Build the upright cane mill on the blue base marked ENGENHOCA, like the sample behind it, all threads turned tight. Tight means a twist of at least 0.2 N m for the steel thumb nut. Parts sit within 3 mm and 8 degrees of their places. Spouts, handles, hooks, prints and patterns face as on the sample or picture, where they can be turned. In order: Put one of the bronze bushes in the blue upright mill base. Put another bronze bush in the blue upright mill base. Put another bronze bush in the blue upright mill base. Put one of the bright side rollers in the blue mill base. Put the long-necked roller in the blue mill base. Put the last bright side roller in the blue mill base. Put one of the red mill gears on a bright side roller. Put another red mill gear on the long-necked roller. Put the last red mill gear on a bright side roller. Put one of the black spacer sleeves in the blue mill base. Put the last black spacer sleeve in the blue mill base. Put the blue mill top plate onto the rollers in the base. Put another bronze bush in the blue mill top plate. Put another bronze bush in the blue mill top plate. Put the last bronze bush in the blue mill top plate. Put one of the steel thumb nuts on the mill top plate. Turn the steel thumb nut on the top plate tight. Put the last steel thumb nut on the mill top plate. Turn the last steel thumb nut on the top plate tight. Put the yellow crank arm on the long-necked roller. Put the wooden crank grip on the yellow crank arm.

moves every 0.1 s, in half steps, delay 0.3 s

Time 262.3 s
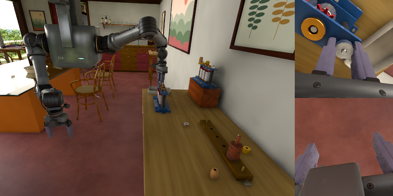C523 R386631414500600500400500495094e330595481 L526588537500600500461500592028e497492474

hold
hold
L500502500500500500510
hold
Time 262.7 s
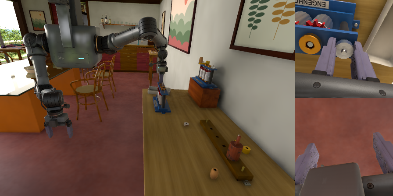C523 R386631414500600500400500495094e330595481 L526588537500600500501500600028e497493474

hold
hold
L500500500500492500500
L500498500501454499500
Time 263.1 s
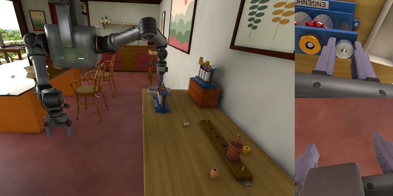C523 R386631414500600500400500495094e330595481 L526588537500600500502500600034e497493474

L500500500501416499500
L500500500500402500500e498476511
L500500500499398499500
L501500501500398500500
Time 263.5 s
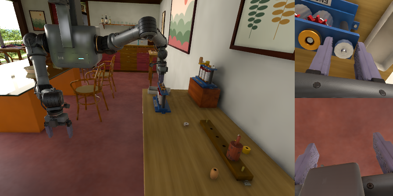C523 R386631414500600500400500495094e330595481 L526588537501600500478500597038e497492474

L500500500500398500500
L500500500500398500500
L500500500500398500500
L500500500500398497500
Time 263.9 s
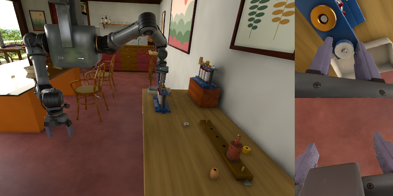C523 R386631414500600500400500495094e330595481 L526588537500600500416500554038e496487476

L500500500500398497500e493474513
L500500500500398500500
L500498500500398500500
L500498500500398500500
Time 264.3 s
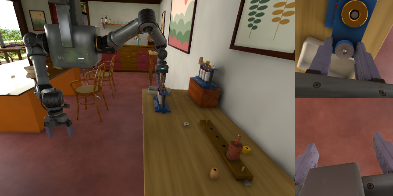C523 R386631414500600500400500495094e330595481 L526589537501600501402501478038e495484478

L500500500500398500500
L500500500500398500500
L500500500501398499500
L500500500501398499500e494476519
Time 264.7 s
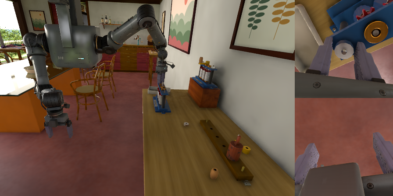C523 R386631414500600500400500495094e330595481 L526588537500600501447501415038e494479481

L500500500499398499500
L500500500499398499500
L500500500500398500500
L500500500500398500500
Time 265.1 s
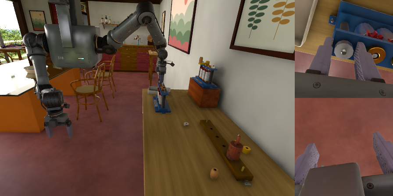C523 R386631414500600500400500495094e330595481 L526588537500600501522501403038e493474484

L500500500500398500500
L500500500500398500500
L500500500500398500500e492478526
L500500500500398500500
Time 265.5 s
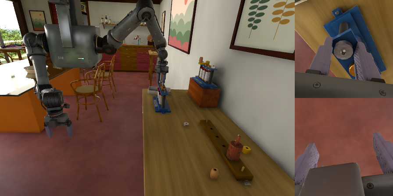C523 R386631414500600500400500495094e330595481 L526588537500600500585500447038e493470489

L499500499500398500500
L499500499500400500500e500496503
L500500500500398500500
L500500500500398500500
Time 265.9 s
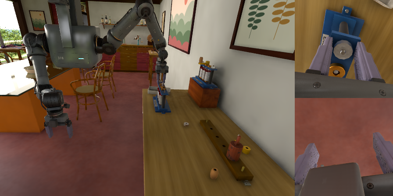C523 R386631414500600500400500495094e330595481 L526588537500600500597500523038e491465494

L500500500500402500500
L501500501500414500500
L500500500500434500500
L500500500501462499500
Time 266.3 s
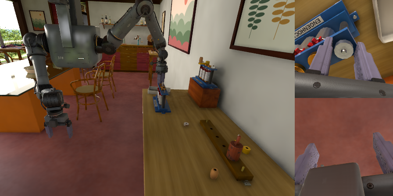C523 R386631414500600500400500495094e330595481 L525588537500600500553500585038e491463497

hold
hold
L500500500500502500478
hold
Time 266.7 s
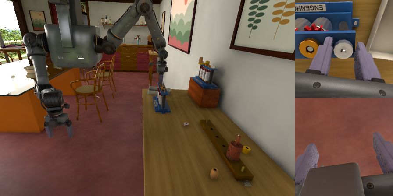C523 R386631414500600500400500495094e330595481 L526588537500600500515500599038e490461500

hold
hold
hold
hold
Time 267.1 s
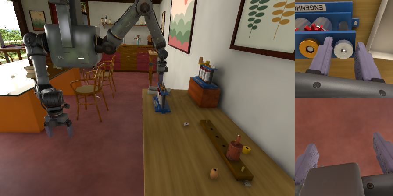C523 R386631414500600500400500495094e330595481 L526588537500600500515499599038e490461500

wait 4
L501498501
hold
hold
L501498501500542500500
L501498501500586500500
L501498501500602500500
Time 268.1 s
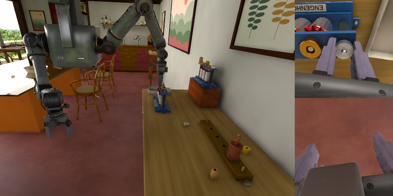C523 R385631414500600500400500495094e330595481 L525588537500600500515500599027e490461500

L501498501501598501500
L501498501501572501500
L501498501501548501500
L500498503501536501500
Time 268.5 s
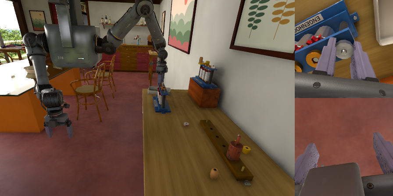C523 R385631414500600500400500495094e330595481 L525588536500600500563500578027e491464496

L500498503501534501500
L501498501501534501500
L501498501501534501500
L501498501501532501500
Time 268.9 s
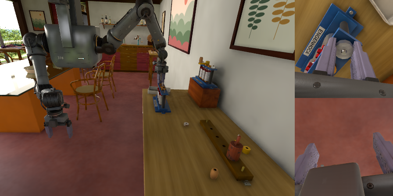C523 R385631414500600500400500495094e330595481 L525589536500600500590500544027e492466493

L500498503501532501500
L500498503501534501500
L500498503501534501500
L503498503501534501500
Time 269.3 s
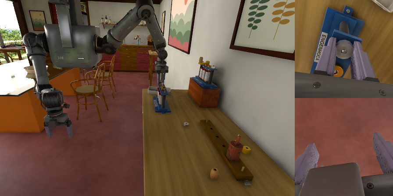C523 R385631414500600500400500495094e330595481 L525589536500600500598499519027e492467491

L503498503501538501500
L503500503501562501500
L503500503501584501500
L503500503501570501500
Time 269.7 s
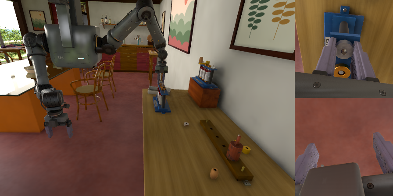C523 R385631413500600500400500495094e330595481 L525589536501600500600499493027e492469490

L503500503501546501500
L503500503503536503500
L503500503503534503500
L503500503503534500500
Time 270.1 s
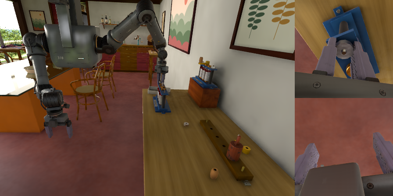C523 R385631413500600500400500495094e330595481 L525589536500600500584499445027e493472487

L503500503504534501500e498504496
L503500503504532501500
L503500503503532500500
L503500503503534500500
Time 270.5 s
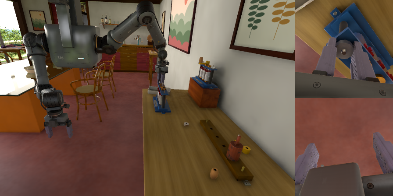C523 R385631414500600500400500495094e330595481 L525589536501600500565499424027e494474485

L503500503504534501500
L503500503504534501500
L503500503503538500500
L503500503504562501500
